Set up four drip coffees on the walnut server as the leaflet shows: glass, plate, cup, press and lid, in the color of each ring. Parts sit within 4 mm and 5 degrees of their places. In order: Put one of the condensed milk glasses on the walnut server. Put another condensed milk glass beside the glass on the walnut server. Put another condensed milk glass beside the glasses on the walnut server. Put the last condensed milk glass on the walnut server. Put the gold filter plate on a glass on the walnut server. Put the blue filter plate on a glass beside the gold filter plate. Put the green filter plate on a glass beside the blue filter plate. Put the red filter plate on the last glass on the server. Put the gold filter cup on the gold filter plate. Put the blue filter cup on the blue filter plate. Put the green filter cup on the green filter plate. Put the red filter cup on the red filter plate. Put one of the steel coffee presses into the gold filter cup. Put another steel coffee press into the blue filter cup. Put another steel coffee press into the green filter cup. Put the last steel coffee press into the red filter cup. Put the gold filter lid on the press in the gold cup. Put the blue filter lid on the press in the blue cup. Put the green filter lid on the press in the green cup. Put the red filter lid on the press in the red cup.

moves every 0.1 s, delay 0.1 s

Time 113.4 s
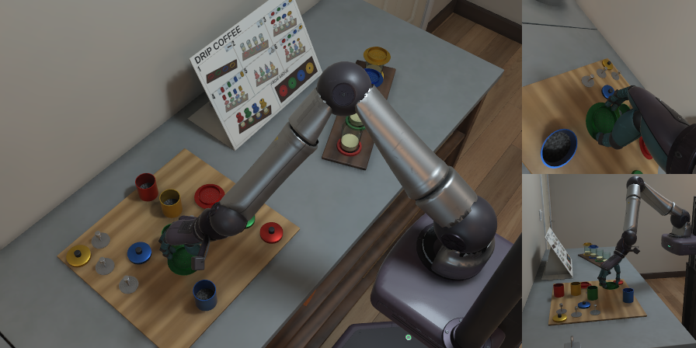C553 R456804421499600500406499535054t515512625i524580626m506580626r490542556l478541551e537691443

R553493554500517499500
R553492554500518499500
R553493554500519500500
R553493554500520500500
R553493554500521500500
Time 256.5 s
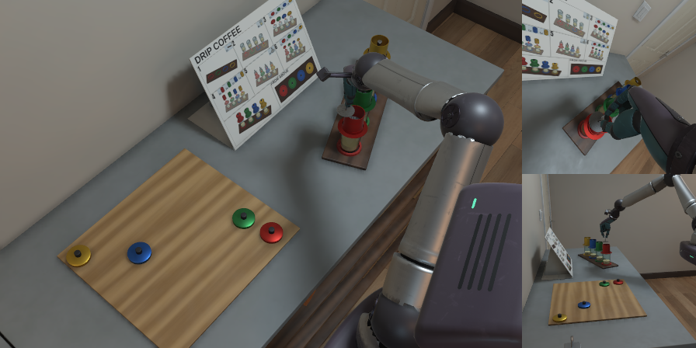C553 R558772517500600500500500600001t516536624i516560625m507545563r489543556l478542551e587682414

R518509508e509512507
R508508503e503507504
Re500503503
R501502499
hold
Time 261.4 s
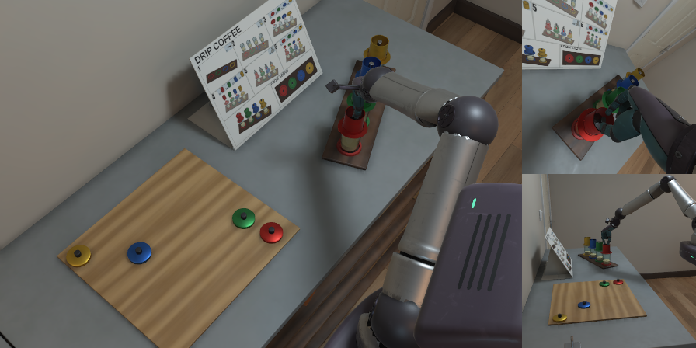C553 R562785520500600500501500600008t516531624i515563625m506543572r490541564l478540558e587689419

R500483499t499500500m500500502r500500502
R500488499
Rl500500501
hold
Rm500500501
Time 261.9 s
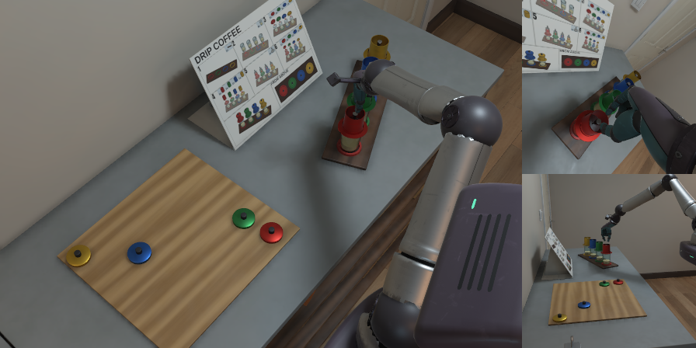C553 R562780520500600500501500600008t515531624i515563625m506543574r490541566l478539560e588687417

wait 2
Rt500498500i500502501
Rt500490502i500513502m499501511
Rt500475502i503527502m498512532
Rt500465500i506533500m497541547
Rt500468497i505526497m499554538
Ri506516496m502548517
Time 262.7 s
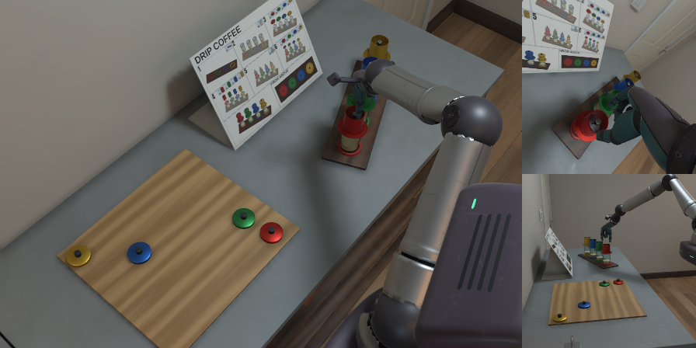C553 R562780520500600500501500600050t515507627i518590628m504555608r490541566l478539560e588687417

Rm503527502
Rm502512499
hold
R497499497t500511501i500491500m500488500
R492500494t500516501m500488500
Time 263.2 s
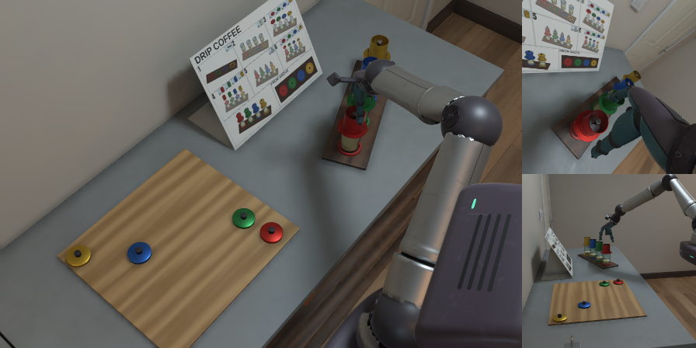C553 R562780520500600500501500600096t515488623i523601626m506606625r490541566l478539560e588687417

R482502490500498500500t500514501m500488500
R470504483500497500500t500511500i501492499m500488500e486492499
R456506477500495500500t500512500i501490500m500488500e479489498
R445508472500494500500t500512500i500490500m500488500e470486497
R438509468500493500500t500511500i500489500m500488500e464485498
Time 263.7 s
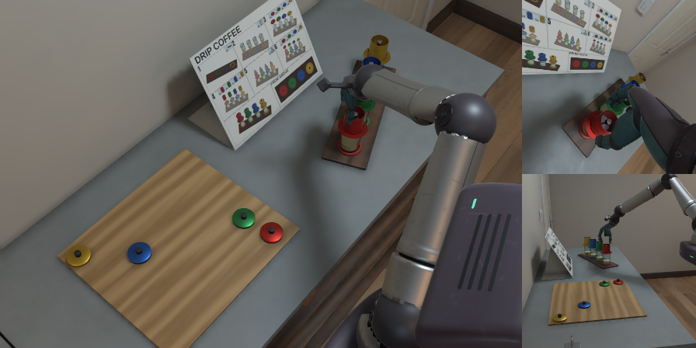C553 R552782515500600500498500600058t515511625i524584626m506584625r490541566l478539560e581683417

R434510466500492500500t500509500i500489500m500488500e461486497
R434510465500491500500t500509500i500488500m500488500e460488497
R433510465500490500500t500509500i500494500m500495500e459490497
R433510465500490500500t500503500i500494500m500496500e459492497
R433510465500489500500i500498500m500499500e460495497
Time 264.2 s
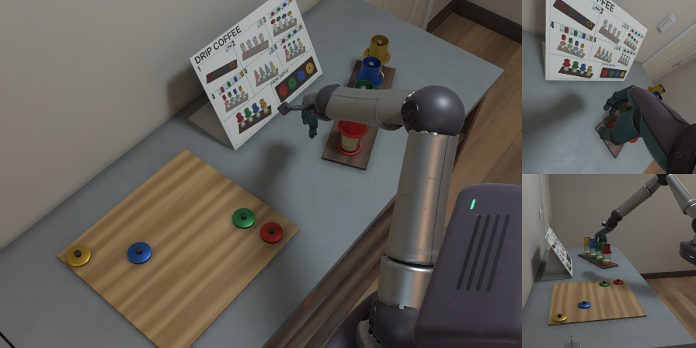C553 R525786502500600500486500599029t515525625i524570626m506568625r490541566l478539560e565678415

R433511465500489500500t501503499i500495499m500496499l501500499e460498498
R433510466500488500500t500501500i500498500m500499500l501500500
R433510466500488500500t501505499i500497499m500498499
R433510466500488500500t500501500i500501500m500501500
R433511466500487500500
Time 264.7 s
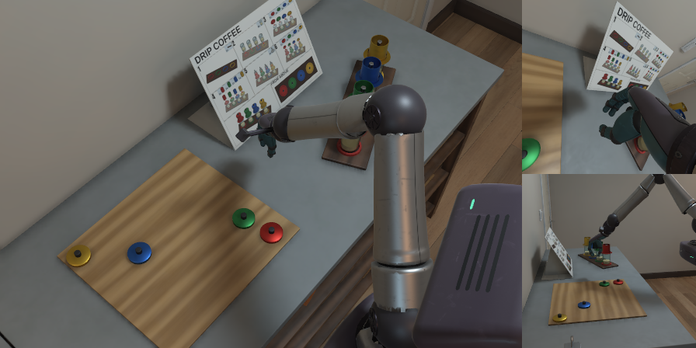C553 R498791488500600500470500595022t515528624i524565625m506565625r490541566l479539559e549678414

R433511466500487500500e466509500
R433511466500487501500t500499500e468511501
R433510466500487501500e469513502
R433510466500487501500e468515502
R434511465500487500500e468517502
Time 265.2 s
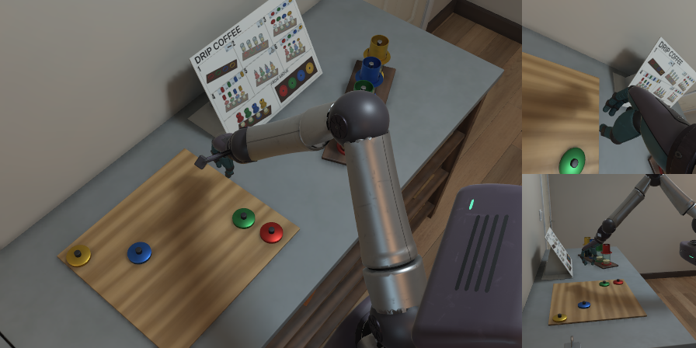C553 R471795475500600500454500589024t515527624i524566625m506566625r490541566l479539559e535682414

R433510466500487500500e468519502
R434511466500487500500e468522502
R434510466500488500500e467524502
R434510466500488501500e467526502
R434510466501488501500e466529501
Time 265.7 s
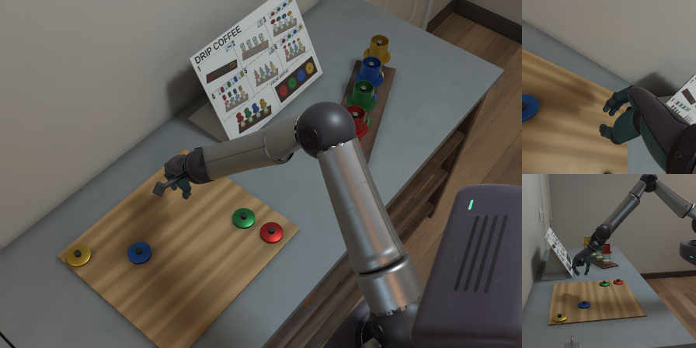C553 R446800462500600500440500580024t515527624i524566625m506566625r490541566l479539560e525688415

R434511466501488501500
R434511466500489500500
R434510467500490500500
R434510467500491500500
R434511467500491501500
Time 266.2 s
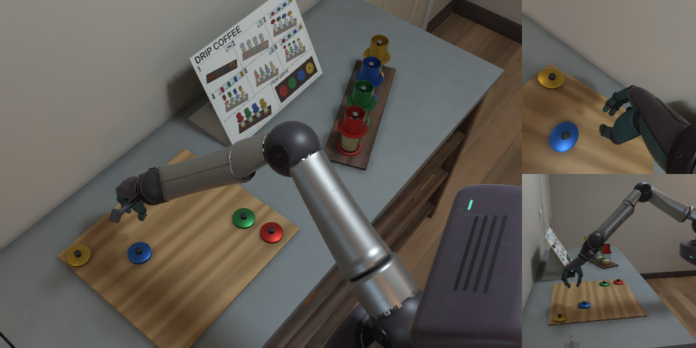C553 R416805448500600500427500568024t515527624i524566625m506566625r490541566l479539560e508704414

R436512467500492501500e462547487
R439513469500493501500
R447513473501494501500
R456513478501495501500
R468512483
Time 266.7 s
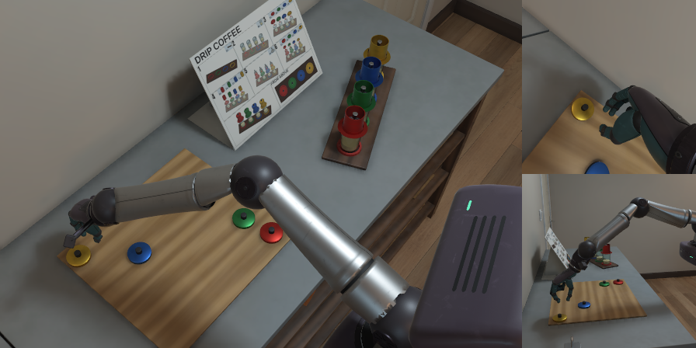C553 R391810435500600500420500560024t515527624i524566625m506566625r490541566l479539560e494722407

R480511489500498501500
R490508494
hold
hold
hold
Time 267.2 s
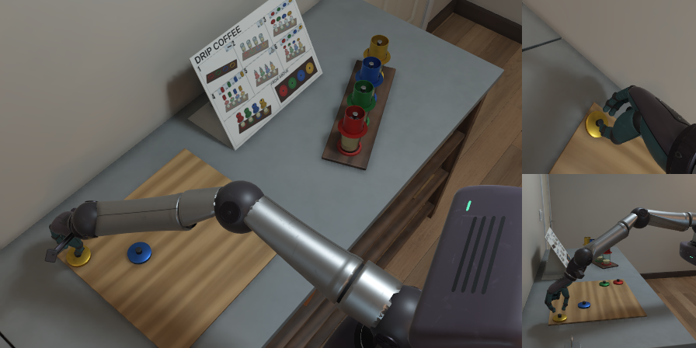C553 R384814431500600500419500558024t515527624i524566625m506566625r490541566l479539560e490728403

R501499500500500500500
hold
hold
R502499499
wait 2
R504502500
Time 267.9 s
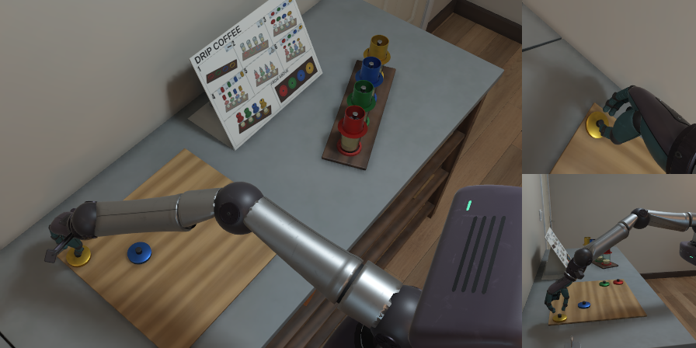C553 R384814431500600500419500558024t515527624i524566625m506566625r490541566l479539560e490729403

R505505500
R505511500
R504514500
R503514499
R502511499
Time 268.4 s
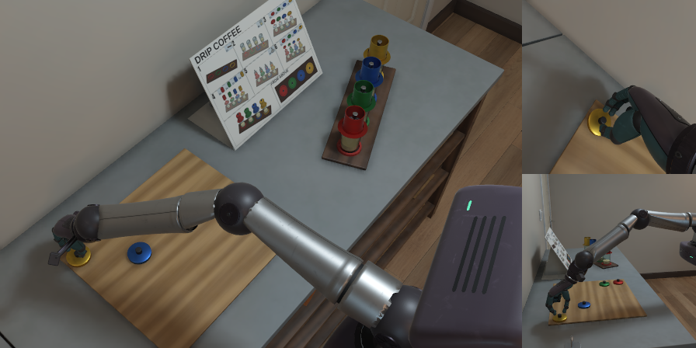C553 R385818431500600500419500558024t515527624i524566625m506566625r490541566l479539560e489730403

hold
hold
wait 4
R503499501
hold
R503499502
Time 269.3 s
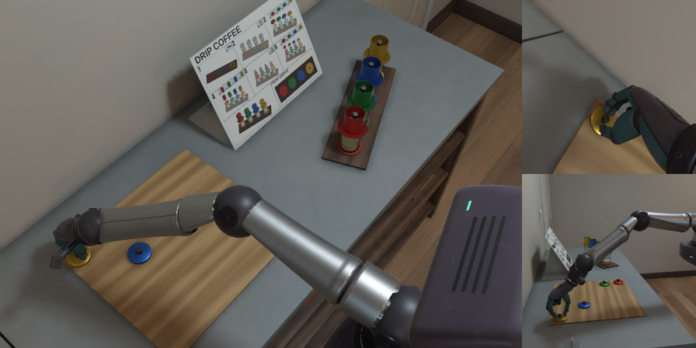C553 R385820431500600500419500558024t515527624i524566625m506566625r490541566l479539560e489731403

hold
hold
hold
Rt500503500i500497500m500497500
R502500499t500504500i500495500m500496500
Rm500496500
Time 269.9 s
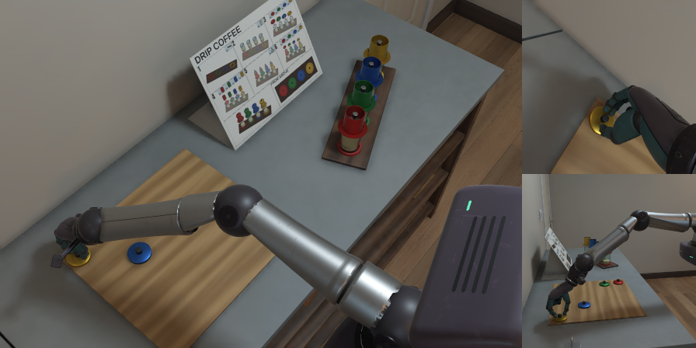C553 R385820432500600500419500558021t515529624i524565625m506565625r490541566l479539560e489731403

Rt500503500i500495500m500496500
R501499500t500503500i500495500m500496500
Rt500503500i500495500m500496500
Rt500503500i500495500m500495500
Rt500499500i500499500m500496500
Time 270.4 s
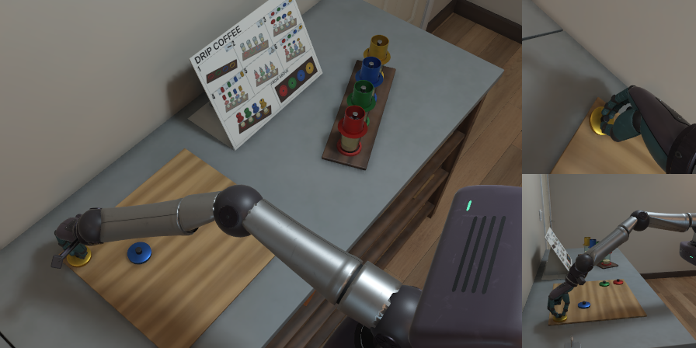C553 R385820431500600500419500558011t515533624i524558626m506559625r490541566l479539560e489731403

Rm500498500
Rt500505499i499497499
Rt501511497i499495498m500498498r500500497l500500498
hold
R502496500i499495499m500497499r500500497l501500497
R502490500t501508498r500500497l501501497
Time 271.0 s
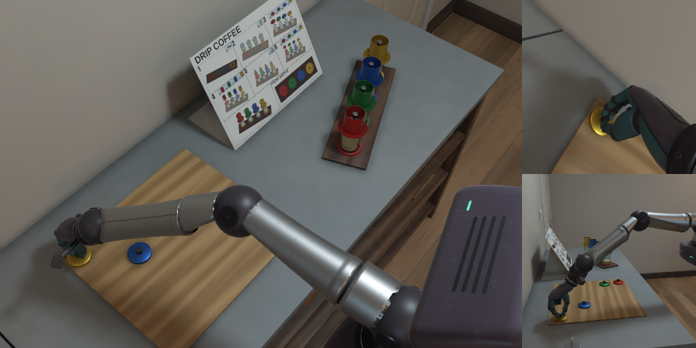C553 R385820431500600500419500558008t515534624i524557625m506557625r490541563l479539558e489731403

R508481504i499494498
R516472510500501500500m499496498r500500497l500500498e513475512
R530467519500503500500t501509498r500501497l500500498e522465520
R543467528500504500500i498495498l500500498e531458524
R553470535500505500500r500501497l500501498e538457526
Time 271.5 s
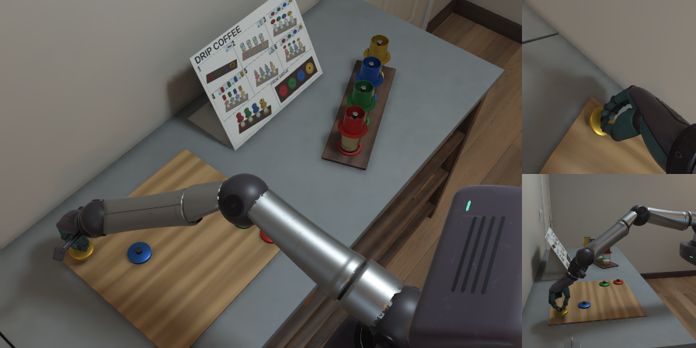C553 R391812435500600500420500560007t515534624i525556625m506556625r490541559l479540554e496720409

R559475539500506500500t501510497i498493498l500501498
R562480541499508500500r500501498
R563483541499508500500l500501499
R563486542500509499500t501511496m500496498r500501499e539471515
R563486542500509500500e539474514
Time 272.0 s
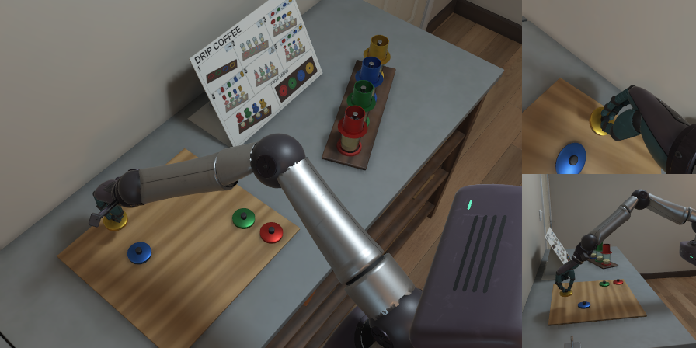C553 R414803451499600500426499567007t515534624i524556626m506556625r490542557l478541551e512704417

R563487542500510499500e538477512
R564486542500511500500e538478510
R563487541500511500500
R563487541500511500500
R563487541499511500500
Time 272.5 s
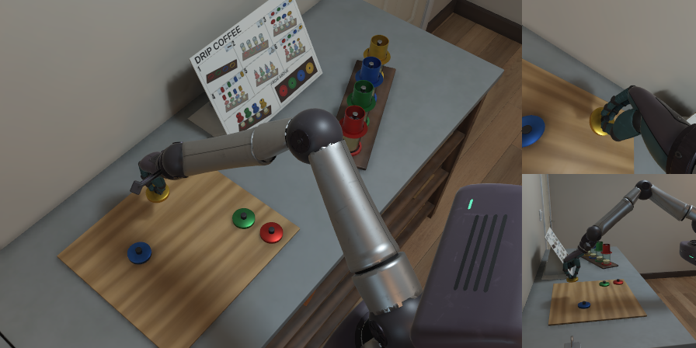C553 R438798469499600501436499577007t515535624i524556626m506556625r490543556l478542551e527694420

R563486542499512499500
R563486542500512500500e537490507
R563486541500512500500
R563487541500512500500
R563486542500512499500
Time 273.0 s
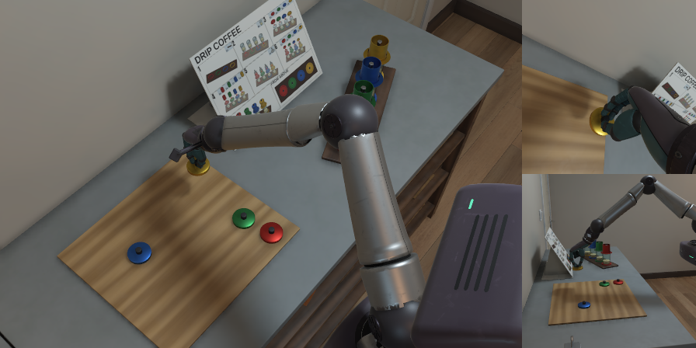C553 R463793486499600500450500586007t515535624i524556626m506556625r490543556l478542551e542690423

R562486542500512499500e535499506
R562486541500512499500i498492497
R563487541500512500500
R563487541500511500500
R563487541500511500500e533507506
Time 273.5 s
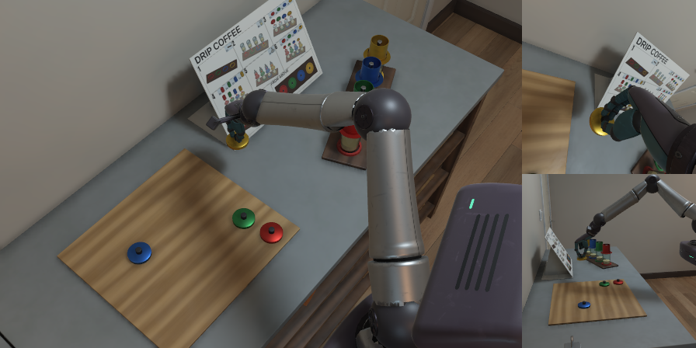C553 R488787503500600500465500594007t515534624i524556626m506556625r490543556l478542551e555689425

R562487541500511500500t502510497e533510506
R562486541501510500500
R562486541501510500500
R563486541500509500500
R562486541500509500500
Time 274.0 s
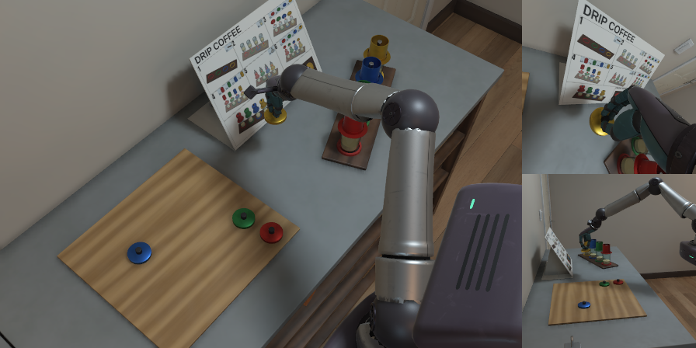C553 R513782520500600500479500598007t515534624i524556626m506556625r490543556l478542551e568694427

R561487540500508500500e525522509
R558487537501507500500e523523509
R552489533501506500500
R544490527
R533492521500503500500
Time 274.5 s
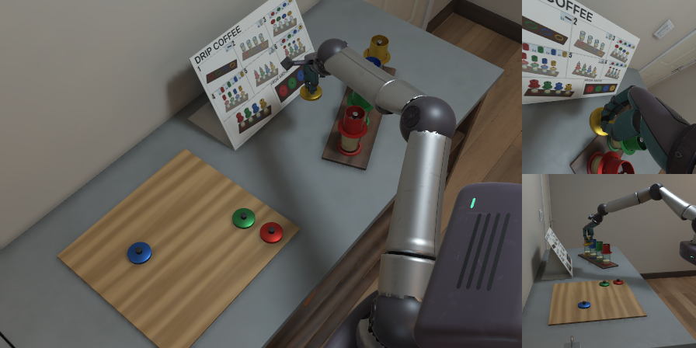C553 R536778536500600500489500599007t515534624i524556626m506556625r490543556l478542551e576702431

R523494514500502500500
R514496508
hold
R503498500
hold
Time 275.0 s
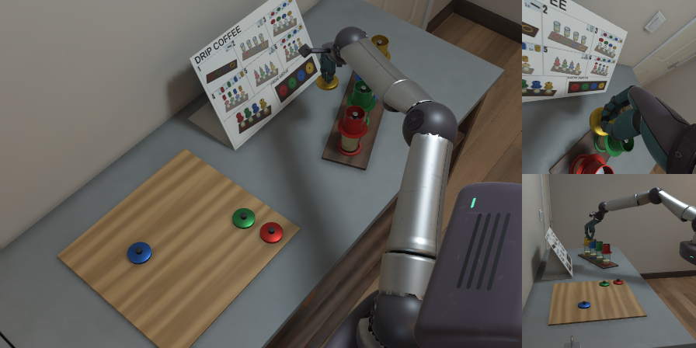C553 R544776542500600500491500600007t515534624i524556626m506556625r490543556l478542551e577706432

hold
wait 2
R499499498i498491497m500497499
R498498498
hold
hold
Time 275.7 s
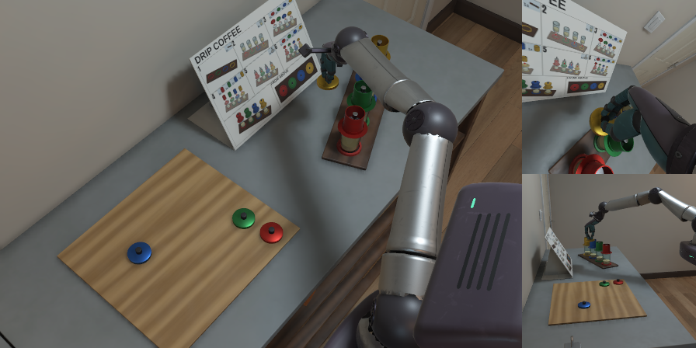C553 R544776542500600500491500600007t515534624i524556626m506556625r490543556l478542551e577706432

R500499498
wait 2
B500498500
B500490500
B500478500
B500466500
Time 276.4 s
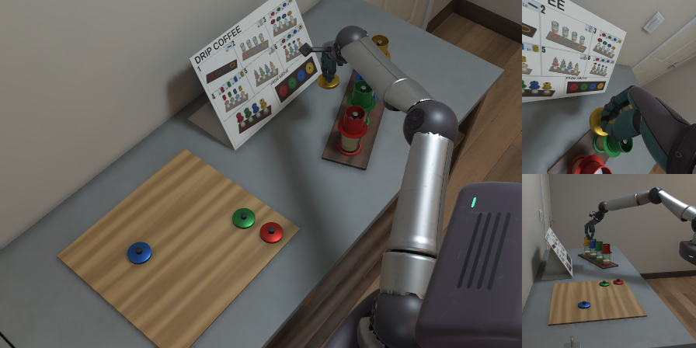C553 R546776544500600500491500600007t515534624i524556626m506556625r490543556l478542551e580705435

B499456500
B499448501
B499443501
B500439500
B500438500
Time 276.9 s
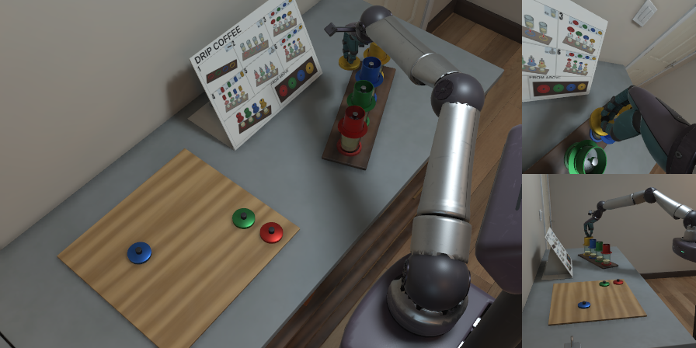C553 R565776566500600500491500600007t515534624i524556626m506556625r490543556l478542551e598706457

B499439500
B499443500
B499449500
B500458501
B500467501
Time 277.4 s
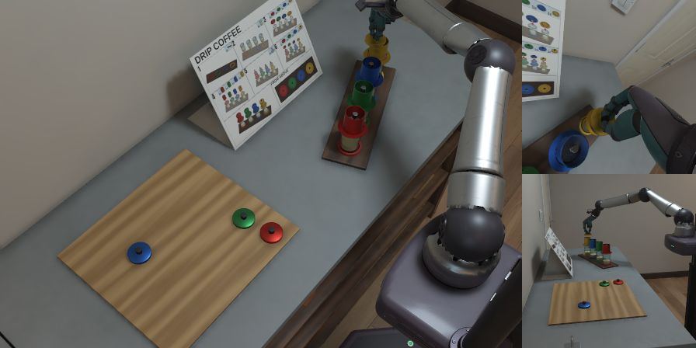C553 R584776588500600500491500600007t515534624i524556626m506556625r490543556l478542551e617705479

B500478500
B500490500
hold
hold
hold
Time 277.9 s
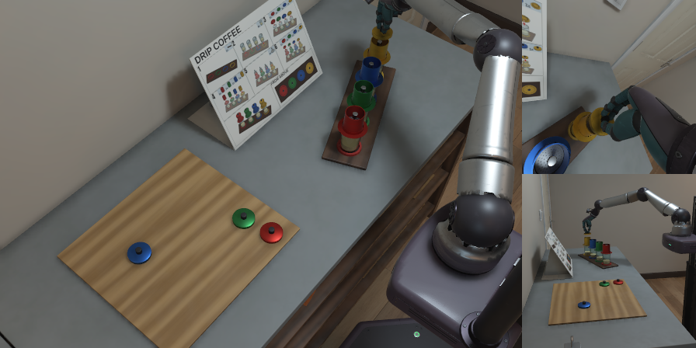C553 R587776592500600500490500600007t515534624i524556626m506556625r490543556l478542551e621705483

hold
hold
hold
hold
R500503499
R499507499
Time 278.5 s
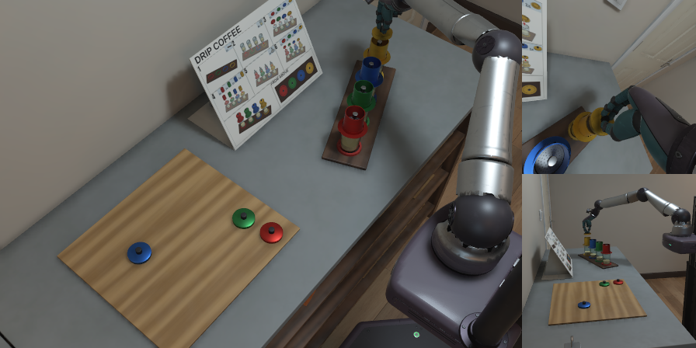C553 R587776593500600500490500600007t515534624i524556626m506556625r490543556l478542551e621705483

R499509499
R499508499
R500505499
hold
hold
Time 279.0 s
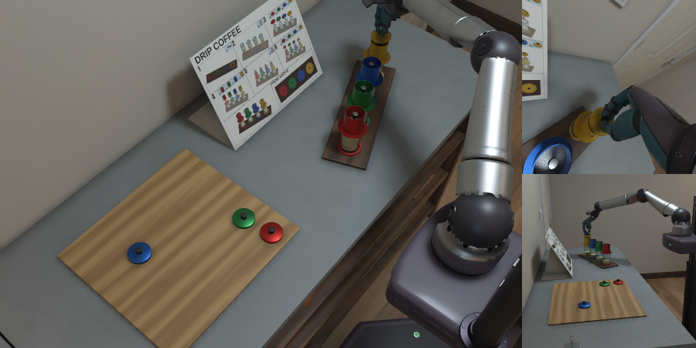C553 R587779593500600500490500600007t515534624i524556626m506556625r490543556l478542551e621707484

hold
R500500498
R500501498
R500502498
R500503498
R500504498
R500505498
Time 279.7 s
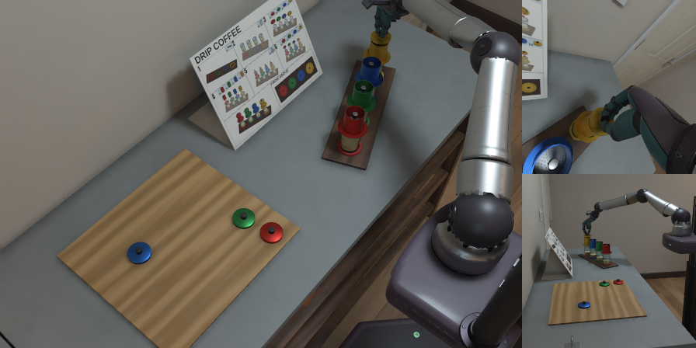C553 R587781593500600500490500600007t515534624i524556626m506556625r490543556l478542551e621707484

R500505499
R500506499
R500505499
R500505498
R500504498
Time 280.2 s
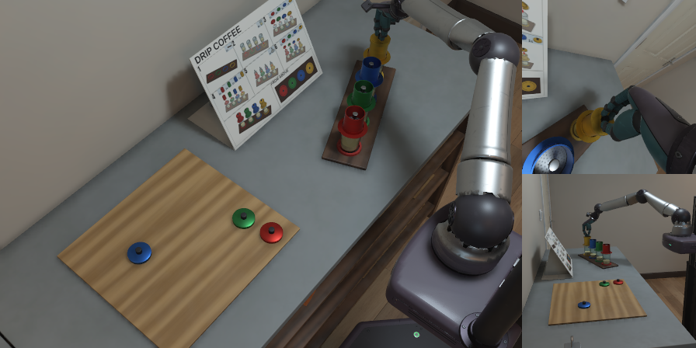C553 R587783593500600500490500600007t515534624i524556626m506556625r490543556l478542551e620709485

hold
R500501499
hold
hold
hold
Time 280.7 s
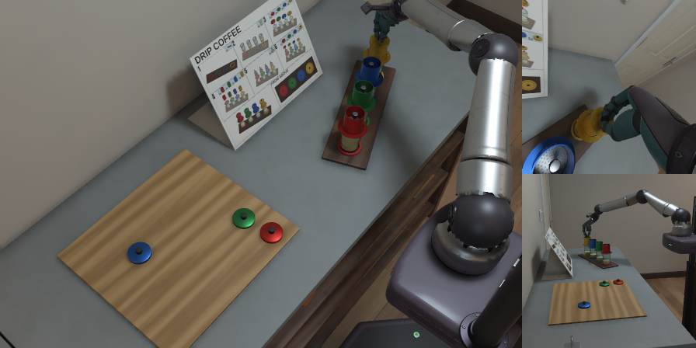C553 R587784593500600500490500600007t515534624i524556626m506556625r490543556l478542551e620709485

R500499498t501505499i499496498m500499500
R500498498t500501500i500500501m500500501
Rt500498500i500502500m500502500
Rt500496500i500504500m500504500
Rt500494499i500510499m500508499r500499502l500499501
Rt501495500i500509499m500507500r500499504l500499504
Rt501499500i500505499l500499503
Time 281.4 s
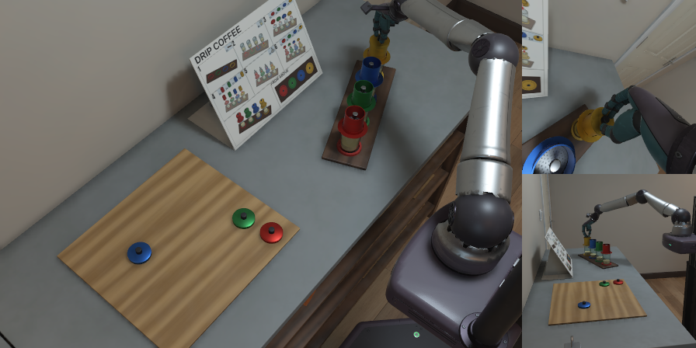C553 R587784593500600500490500600021t515528624i524565625m506563625r490542558l478541553e620709485

Rr500499506l501499505
R500496499t500501500i500501500m501502500
R500490499r500499505l501499504
R499481498t500499500r500500502
R497470495r500500502
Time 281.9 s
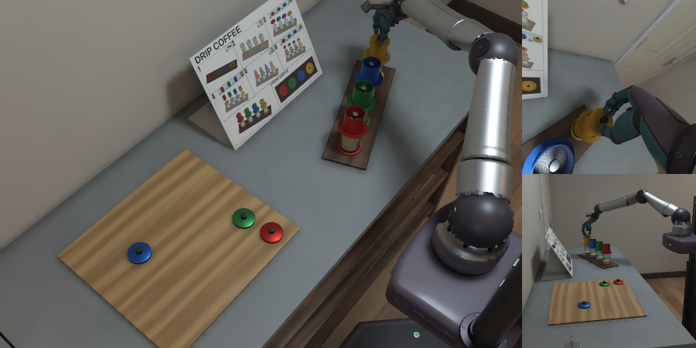C553 R587782593500600500490500600023t515528624i524567625m507566625r490540565l479539559e620708484

R489467487500499500500l500500501
R476470476500497500500
R464480463500495500500e498466483
R455490455500494500500e495465482
R450499450500493500500e491467482
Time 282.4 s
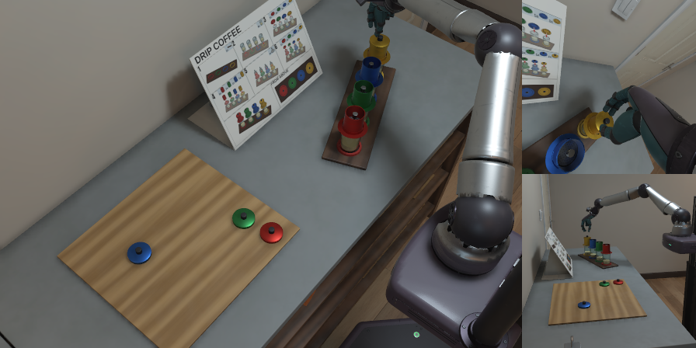C553 R579772585500600500487500599024t515527624i524567625m507566625r490540566l479539560e620699480

R448506448500492500500e486470484
R447510447500492500500e482474485
R448512447500491500500
R447512447500491500500
R448512447499490500500
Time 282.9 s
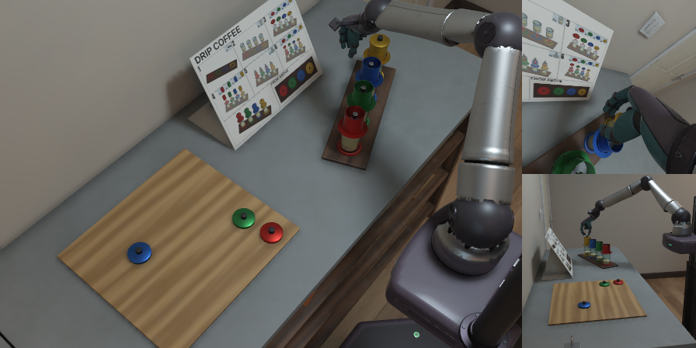C553 R556776563500600501475499597024t515527624i524567625m507566625r490540566l479539560e612685472

R448512448499489500500e475485490
R448513448499489500500e475488491
R448513448500489500500e473490491
R448513448500489500500
R448513448500488500500
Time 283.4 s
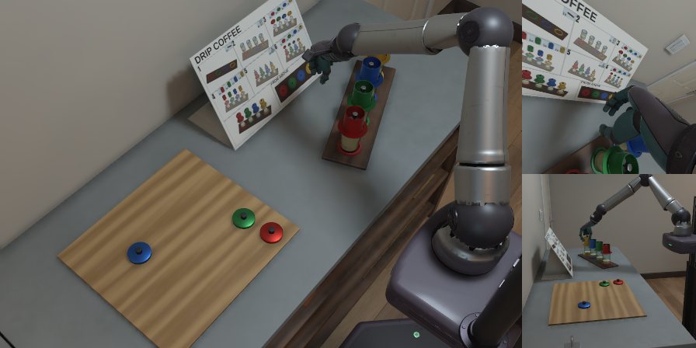C553 R534781542500600500461500592024t515527624i524567625m507566625r490540566l479539560e601679468

R448513448500487500500
R448513448500487500500
R448513448500487500500e467499492
R448512448500488500500e468501493
R448513448500488500500
